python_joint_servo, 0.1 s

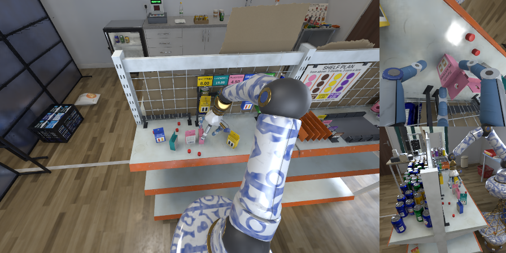R joints 27 34 25 98 5 52 -98, 534 -3 66, 1 29 -96, 3 96 29, 72, tips 0 -44 147, 38 22 146, -38 22 146. Torso joints 558. Base. Camera 19 142 682, 68 -8 -73, -11 -99 0
arm.servo_j([0.479, 0.586, 0.428, 1.719, 0.079, 0.909, -1.702])
arm.gripper.move(0.072)
arm.move_thumb(0.000, -0.044, 0.147)
arm.move_index(0.038, 0.022, 0.146)
arm.move_middle(-0.038, 0.022, 0.146)
torso.move(0.558)
base.move(0.000, 0.000, 0.000)

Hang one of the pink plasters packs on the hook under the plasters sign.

arm.servo_j([0.478, 0.591, 0.427, 1.721, 0.078, 0.902, -1.703])
arm.gripper.move(0.062)
arm.move_thumb(0.000, -0.039, 0.141)
arm.move_index(0.034, 0.019, 0.141)
arm.move_middle(-0.034, 0.019, 0.141)
